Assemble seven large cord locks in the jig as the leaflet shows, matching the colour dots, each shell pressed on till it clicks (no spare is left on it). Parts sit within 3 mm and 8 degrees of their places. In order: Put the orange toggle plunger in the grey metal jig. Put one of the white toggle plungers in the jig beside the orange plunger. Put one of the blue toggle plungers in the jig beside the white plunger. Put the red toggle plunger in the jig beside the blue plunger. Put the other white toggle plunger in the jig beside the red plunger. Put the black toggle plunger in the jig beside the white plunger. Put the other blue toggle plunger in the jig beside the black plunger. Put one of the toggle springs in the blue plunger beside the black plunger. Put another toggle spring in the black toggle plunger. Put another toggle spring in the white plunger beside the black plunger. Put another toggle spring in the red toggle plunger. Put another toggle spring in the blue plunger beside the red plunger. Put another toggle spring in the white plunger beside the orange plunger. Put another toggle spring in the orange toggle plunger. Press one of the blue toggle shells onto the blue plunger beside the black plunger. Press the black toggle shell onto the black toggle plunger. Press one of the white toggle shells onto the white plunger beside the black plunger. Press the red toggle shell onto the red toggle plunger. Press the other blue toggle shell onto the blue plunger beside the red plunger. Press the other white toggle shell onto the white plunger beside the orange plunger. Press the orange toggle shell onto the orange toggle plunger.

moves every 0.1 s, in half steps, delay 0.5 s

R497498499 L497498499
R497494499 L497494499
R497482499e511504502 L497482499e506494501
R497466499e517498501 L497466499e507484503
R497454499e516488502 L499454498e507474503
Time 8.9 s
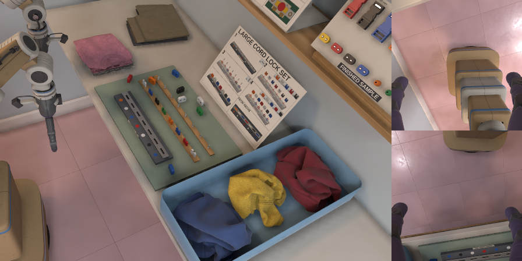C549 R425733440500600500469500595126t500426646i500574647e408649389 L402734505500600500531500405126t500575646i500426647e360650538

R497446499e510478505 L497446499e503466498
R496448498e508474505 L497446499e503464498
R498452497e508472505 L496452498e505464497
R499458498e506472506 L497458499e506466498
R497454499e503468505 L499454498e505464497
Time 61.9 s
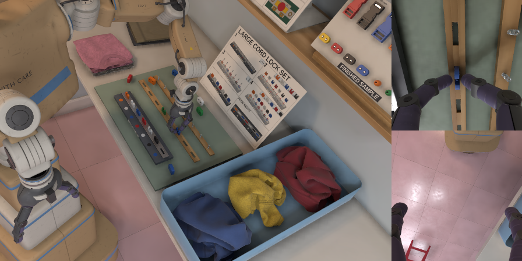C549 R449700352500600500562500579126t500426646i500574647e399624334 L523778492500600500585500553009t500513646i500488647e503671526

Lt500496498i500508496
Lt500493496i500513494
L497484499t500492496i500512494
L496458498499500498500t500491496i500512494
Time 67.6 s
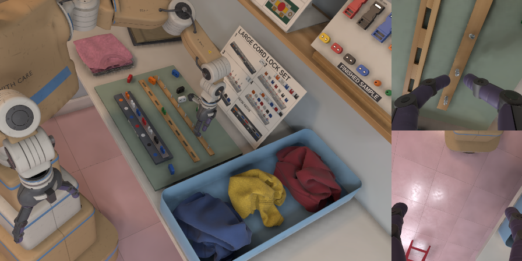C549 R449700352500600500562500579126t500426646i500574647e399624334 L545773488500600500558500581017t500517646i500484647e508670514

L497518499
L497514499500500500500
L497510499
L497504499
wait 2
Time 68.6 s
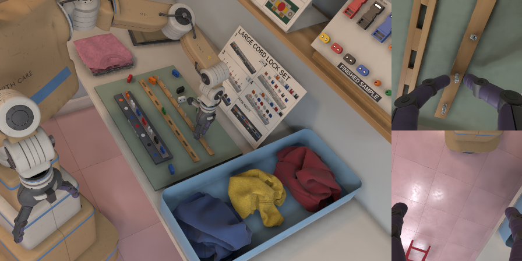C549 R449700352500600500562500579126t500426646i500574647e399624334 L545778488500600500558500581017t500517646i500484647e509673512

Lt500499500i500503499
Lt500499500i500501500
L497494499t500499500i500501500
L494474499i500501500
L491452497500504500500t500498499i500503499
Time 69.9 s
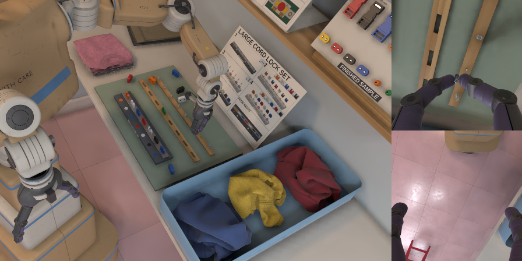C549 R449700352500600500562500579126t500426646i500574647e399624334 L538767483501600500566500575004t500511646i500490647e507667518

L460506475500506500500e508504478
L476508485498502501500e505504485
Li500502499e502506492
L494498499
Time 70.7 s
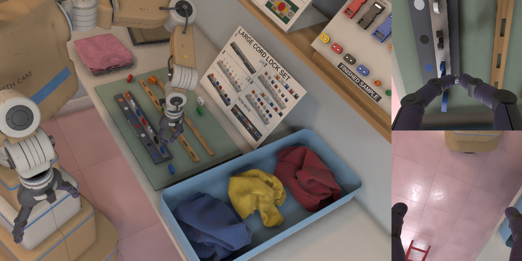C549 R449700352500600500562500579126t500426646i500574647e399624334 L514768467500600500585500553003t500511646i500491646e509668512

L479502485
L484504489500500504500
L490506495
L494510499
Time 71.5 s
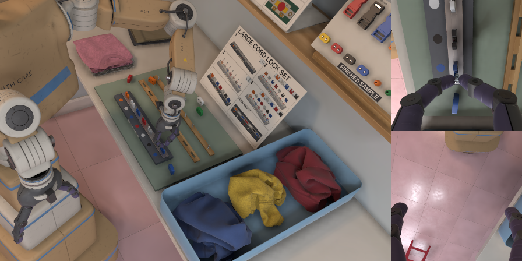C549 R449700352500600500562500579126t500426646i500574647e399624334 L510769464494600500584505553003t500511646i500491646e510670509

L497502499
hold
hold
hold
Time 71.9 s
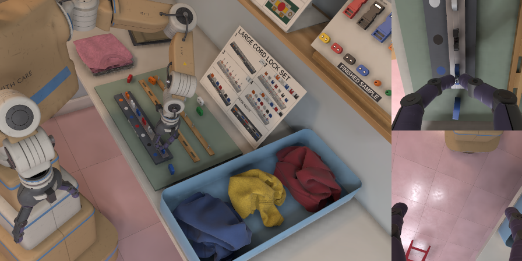C549 R449700352500600500562500579126t500426646i500574647e399624334 L510773464494600500584505554003t500511646i500491646e510672508

Lt500499500i500501500
Lt500501500i500499500
Lt500503500i500497500
Lt500506500i500494500
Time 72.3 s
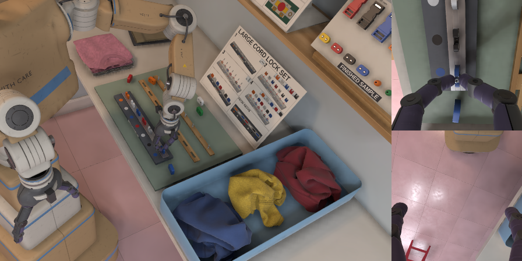C549 R449700352500600500562500579126t500426646i500574647e399624334 L510774464494600500584505553003t500511646i500491646e510672508

hold
hold
hold
L498494501
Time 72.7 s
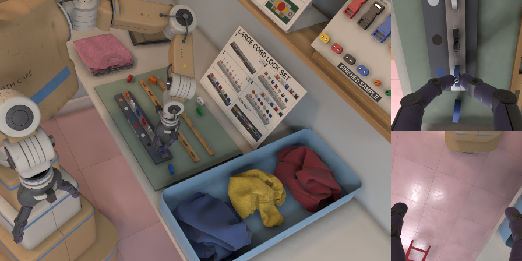C549 R449700352500600500562500579126t500426646i500574647e399624334 L510774464494600500584505553005t500511646i500490647e510672508

L503478508
L509464518499496498500
L528468544501488497500
L550482570501480497500
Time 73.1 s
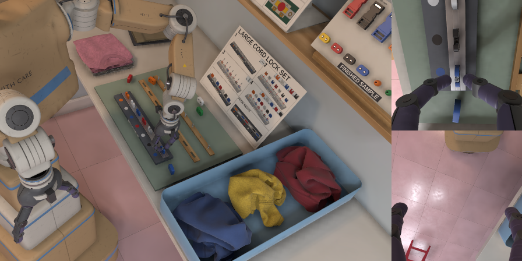C549 R449700352500600500562500579126t500426646i500574647e399624334 L510774464494600500584505553016t500517646i500485647e510672508

L563490588501474497500
L563494588502470496500
L564498589501468494500
L561502587501470494500
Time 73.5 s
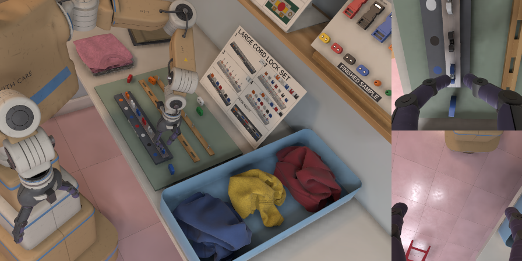C549 R449700352500600500562500579126t500426646i500574647e399624334 L513769469495600499582504557016t500517646i500484647e509669513

L552508578502476496500
L541514560502482496500
L525518536502490496500
L512518519501496497500
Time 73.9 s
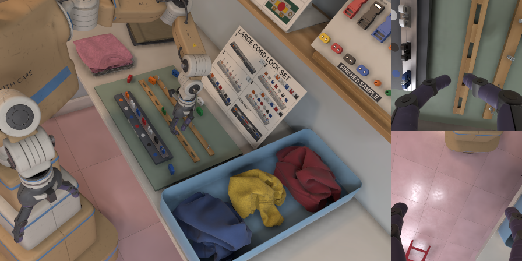C549 R449700353500600500562500579126t500426646i500574647e399624334 L527768487498600499569502572016t500517646i500484647e504667525

L502510506
hold
hold
hold
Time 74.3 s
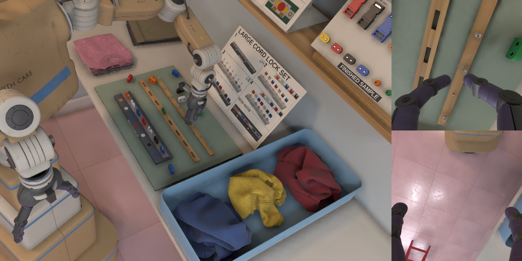C549 R449700352500600500562500579126t500426646i500574647e399624334 L537772500499600500558501581016t500517646i500484647e503668527

L496504498
L496512498e509502485
L496516498500498500500
L499514498
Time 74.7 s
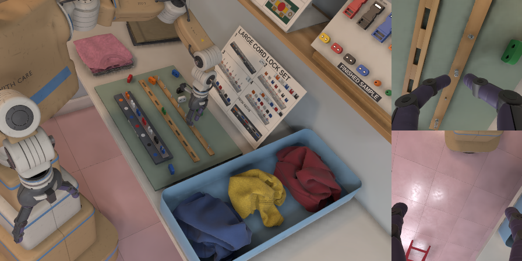C549 R449700352500600500562500579126t500426646i500574647e399624334 L537773501500600500558500581016t500517646i500484647e503669527

L496512500
L496504500
L497500499
hold
Lt500494500i500505500
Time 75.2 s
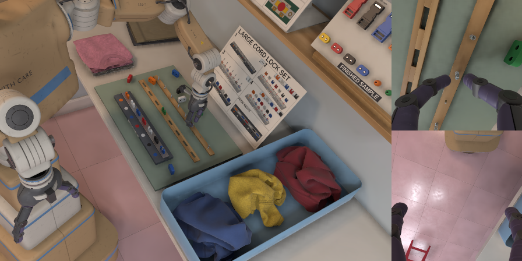C549 R449700352500600500562500579126t500426646i500574647e399624334 L537776500500600500558500582016t500517646i500484647e504670524

hold
Lt500494500i500505500
Lt500498499i500503499
Lt500498499i500503499
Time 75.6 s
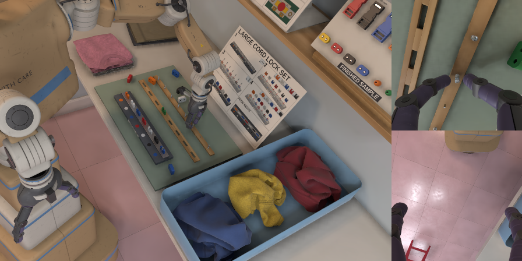C549 R449700352500600500562500579126t500426646i500574647e399624334 L537778500500600500558500582016t500517646i500484647e504670524

Lt500499500i500501500
L496484500t500499500i500501500
L496462500500502500500i500502499
L484448489500508500500t500498499i500503499
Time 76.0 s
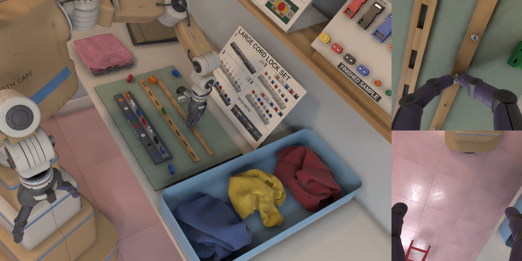C549 R449700352500600500562500579126t500426646i500574647e399624334 L537778500500600500558500582005t500511646i500489647e504670524

L460446471500518500500
L439456453500526500500
L426474443500532500500
L419488440501534502500
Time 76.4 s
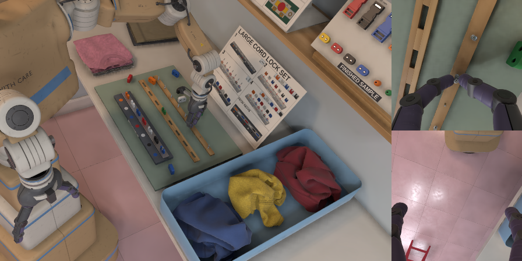C549 R449700352500600500562500579126t500426646i500574647e399624334 L537775500500600500558500582004t500510646i500490647e503669526

L419496440501534502500
L427498445501528502500
L436500453498518501500
L452502466498510501500
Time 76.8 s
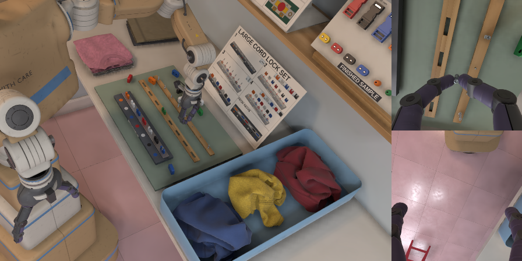C549 R449700352500600500562500579126t500426646i500574647e399624334 L526767492501600500571500570003t500510646i500490646e501666529

L467506478
L484506489
L492502495
hold
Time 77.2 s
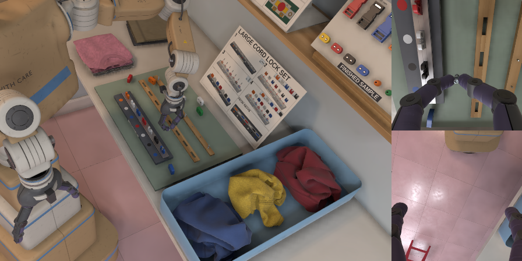C549 R449700352500600500562500579126t500426646i500574647e399624334 L511766481500600500583500555003t500510646i500490646e504667525

hold
L488498493496500505500e502496496
L480500487493500507500e501494502
L480502487493500504500
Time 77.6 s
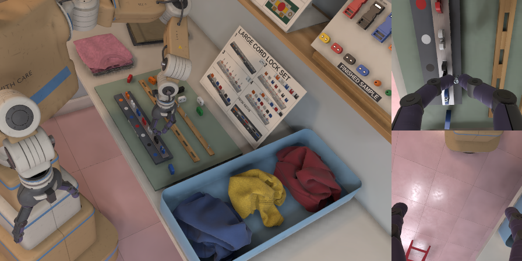C549 R449700352500600500562500579126t500426646i500574647e399624334 L507768478500600500584500554003t500510646i500490646e505669523

L483504492
L490506495
L493510497
L497514499
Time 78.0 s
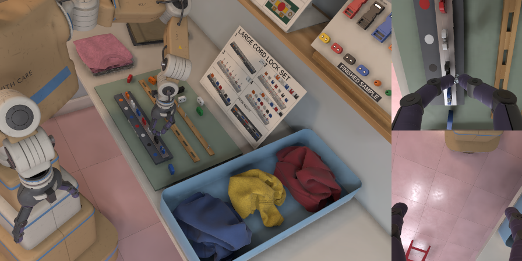C549 R449700352500600500562500579126t500426646i500574647e399624334 L505768476497600497584504553003t500510646i500490646e505668523

L498514501
L497510499
L497506499
hold
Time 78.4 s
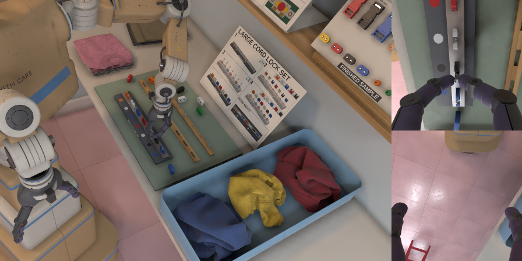C549 R449700352500600500562500579126t500426646i500574647e399624334 L503770475496600496584505554003t500510646i500490646e505669522

L498500501
L497498499
hold
Lt500499500
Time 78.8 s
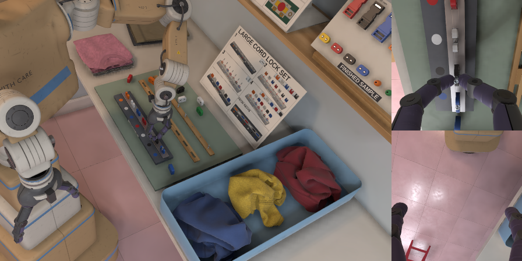C549 R449700352500600500562500579126t500426646i500574647e399624334 L503773475496600496584505553003t500510646i500490646e505670521

Li500501500
Lt500501500i500499500
Lt500503500i500496500
Lt500505500i500495500
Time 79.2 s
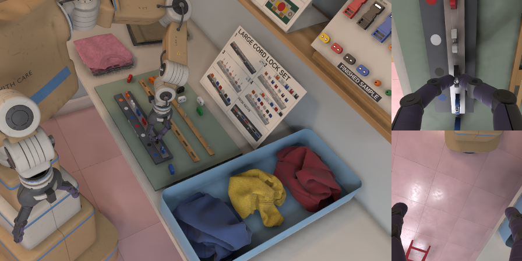C549 R449700352500600500562500579126t500426646i500574647e399624334 L503774475496600496584505554003t500510646i500490646e505671521

Lt500505500
hold
hold
L498494501i500499500
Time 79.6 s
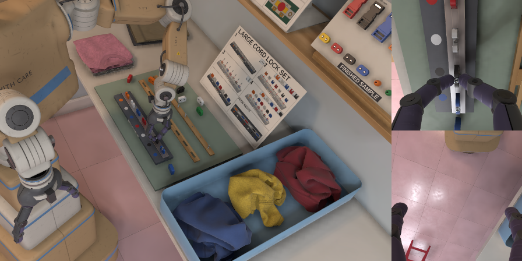C549 R449700352500600500562500579126t500426646i500574647e399624334 L503774475496600496584505553006t500511646i500489647e505671521

L503478508
L509464518500496500500
L527466547502488499500
L546480572503480498500
L558492586503474498500
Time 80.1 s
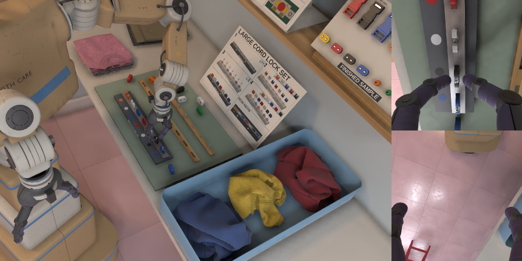C549 R449700352500600500562500579126t500426646i500574647e399624334 L503774475496600496584505553015t500516646i500485647e505670521

L560496590503470498500
L561498591503468498500
L559500588505470497500
L550506577505476497500
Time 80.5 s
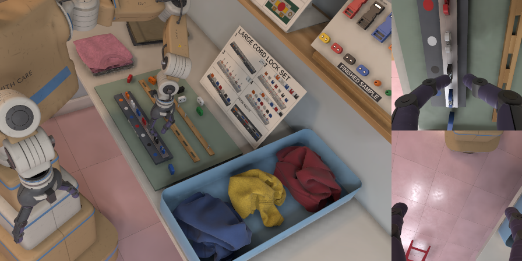C549 R449700352500600500562500579126t500426646i500574647e399624334 L508768482497600496581504558016t500516646i500484647e501667530

L539514561503484498500
L526518540503490498500
L510518520
L500510504501498497500
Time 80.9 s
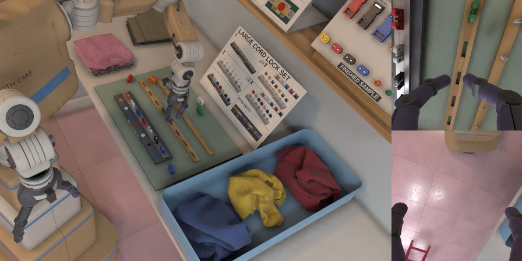C549 R449700352500600500562500579126t500426646i500574647e399624334 L521768501499600498567503575016t500516646i500484647e496665537

hold
hold
hold
hold
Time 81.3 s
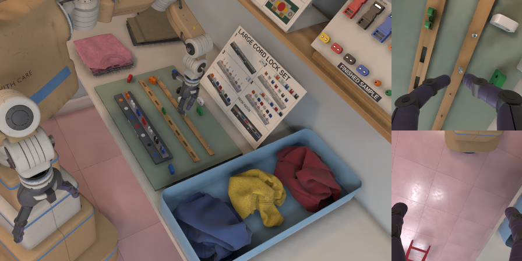C549 R449700352500600500562500579126t500426646i500574647e399624334 L529772513499600500558500581016t500516646i500484647e496666537

L497506499
L497514499
L497518499
L497516499500500500500
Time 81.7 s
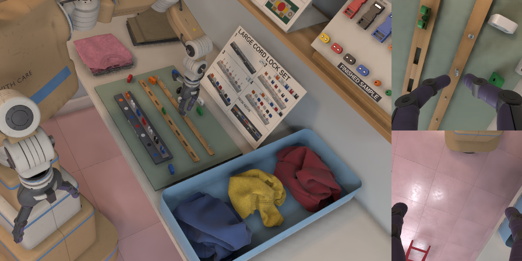C549 R449700352500600500562500579126t500426646i500574647e399624334 L529773513500600500558500582016t500516646i500484647e496666537

L497510499
L497504499
hold
hold
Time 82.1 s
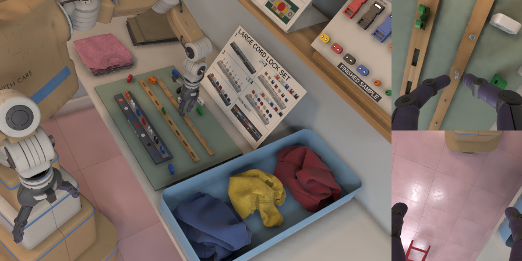C549 R449700352500600500562500579126t500426646i500574647e399624334 L529776513500600500558500582016t500516646i500484647e497667535

Lt500495500i500505500
hold
Lt500495500i500505500
Lt500498499i500503499
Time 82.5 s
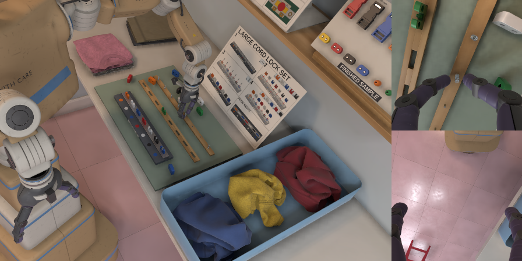C549 R449700352500600500562500579126t500426646i500574647e399624334 L529778513500600500558500582016t500516646i500484647e497668535

L497492499t500498499i500503499
L497474499500502500500t500499500i500501500
L492454495500504500500t500499500i500502499
L472446478500512500500
L450448459500520500500i500503499
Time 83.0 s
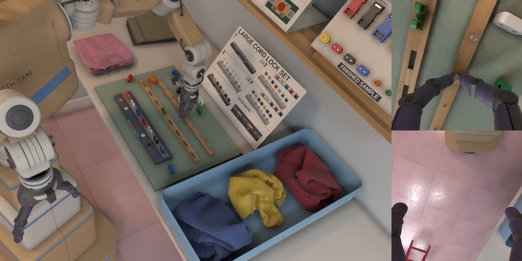C549 R449700352500600500562500579126t500426646i500574647e399624334 L529778513500600500558500582006t500511646i500489647e497668535

L434466445500528500500i500502500
L426482436500534500500
L422494434501534502500t500498499
L423496435499532503500
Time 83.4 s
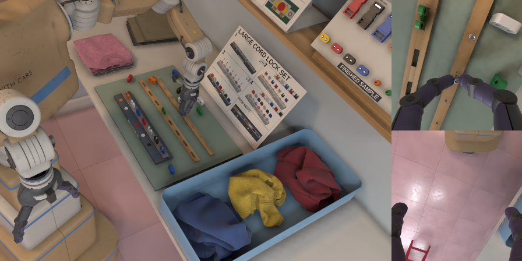C549 R449700352500600500562500579126t500426646i500574647e399624334 L528772512500600500560500580004t500510646i500490646e495665538

L434498445498524501500i500502499e523504476
L447502458498514501500
L464504471498508501500
L478508484
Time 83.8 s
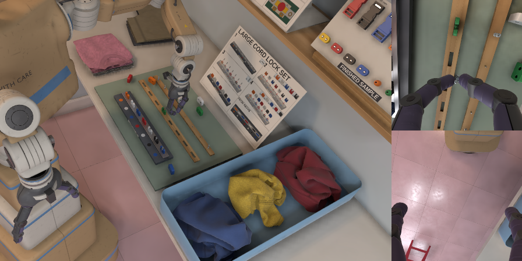C549 R449700352500600500562500579126t500426646i500574647e399624334 L515766500501600500575499566004t500511646i500490647e495665538

L488504493
hold
hold
hold
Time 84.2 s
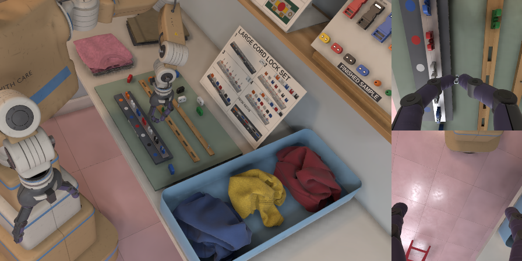C549 R449700352500600500562500579126t500426646i500574647e399624334 L502767490501600500584500554003t500510646i500490647e498666534

L488498493496500505500
L478500488491500508500
L478502488493500507500
L483504492
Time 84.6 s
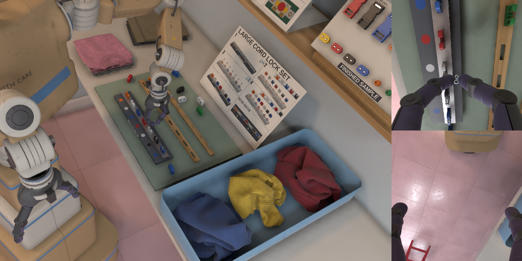C549 R449700352500600500562500579126t500426646i500574647e399624334 L501768489500600499585500553003t500510646i500490646e499667533

L490506495
L494510499
L497512499
L497514499
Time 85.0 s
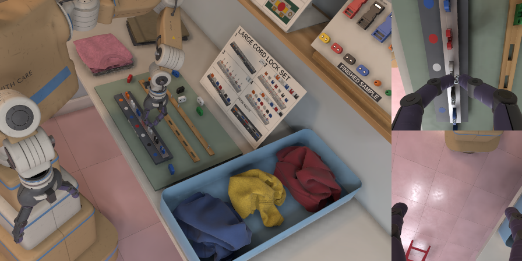C549 R449700352500600500562500579126t500426646i500574647e399624334 L498769487496600496585506553003t500510646i500490646e498667534

L497512499
L497508499
hold
hold
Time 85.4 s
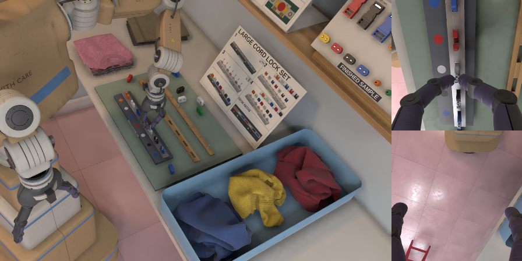C549 R449700352500600500562500579126t500426646i500574647e399624334 L497771486495600495585506553003t500510646i500490646e499668532

hold
Lt500499500i500501500
Lt500501500i500501500
Lt500502500i500498500
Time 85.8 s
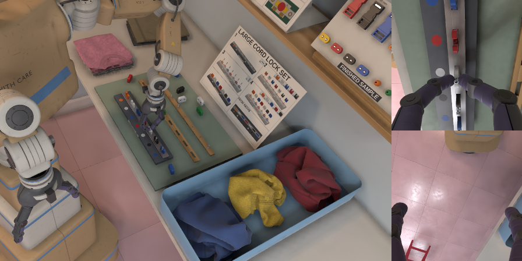C549 R449700352500600500562500579126t500426646i500574647e399624334 L496774486495600495585506553003t500510646i500490646e500669531

Lt500504500i500496500
Lt500504500i500495500
Lt500504500
Li500497500
hold
L500488504500498500500
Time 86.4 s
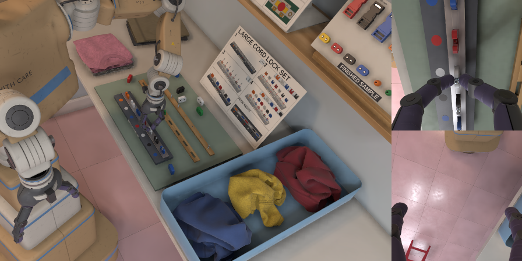C549 R449700352500600500562500579126t500426646i500574647e399624334 L497774486495600495585506553006t500512646i500489647e499669532

L505470511
L518464531502492499500
L536474563503484498500
L551486586503476498500
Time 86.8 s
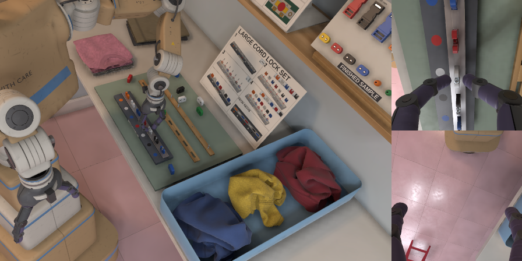C549 R449700352500600500562500579126t500426646i500574647e399624334 L497774486495600495585506553015t500516646i500484647e499669532

L556494595503472498500
L559498595505468497500
L560498597505468497500
L553502587505474497500
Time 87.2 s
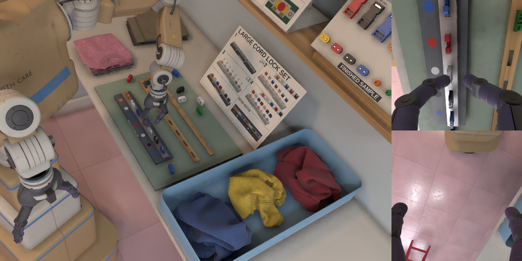C549 R449700352500600500562500579126t500426646i500574647e399624334 L501768493496600496581505558016t500516646i500484647e495666538

L546510575505480497500
L531516552503486498500
L516520528502492496500
L504516514
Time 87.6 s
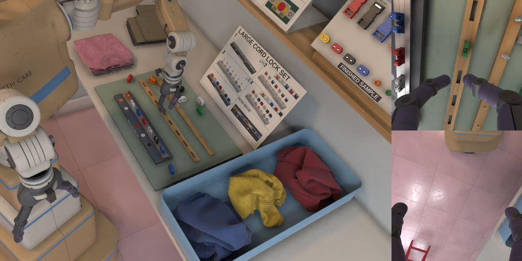C549 R449700352500600500562500579126t500426646i500574647e399624334 L514768513498600498567503574016t500516646i500484647e488663545

hold
hold
hold
L496506498
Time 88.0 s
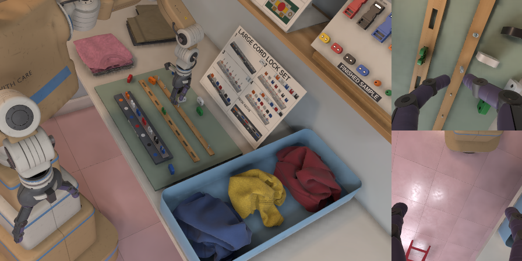C549 R449700352500600500562500579126t500426646i500574647e399624334 L521772525499600500558501581016t500516646i500484647e488663545

L496514498
L497518499
L497516499
L499510498
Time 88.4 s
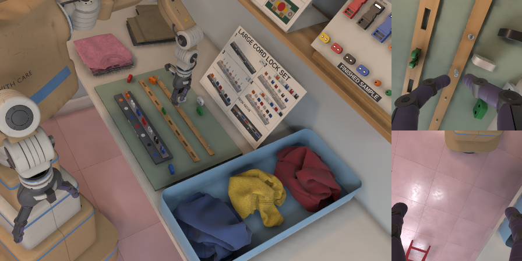C549 R449700352500600500562500579126t500426646i500574647e399624334 L522773525500600500558500581016t500516646i500484647e488663545

L497504499
hold
hold
hold
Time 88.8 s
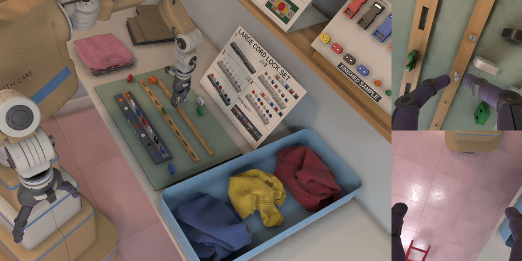C549 R449700352500600500562500579126t500426646i500574647e399624334 L522777525500600500558500581016t500516646i500484647e490665543

Lt500496500i500505500
hold
Lt500496500i500505500
Lt500499500i500503499
Lt500499500i500503499
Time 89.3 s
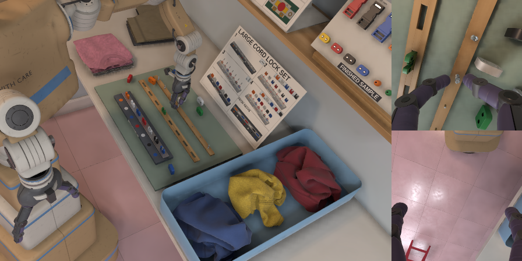C549 R449700352500600500562500579126t500426646i500574647e399624334 L521778525500600500558500581016t500516646i500484647e490665543

Lt500499500
L497484499
L497462499i500502500
L488446489500504500500
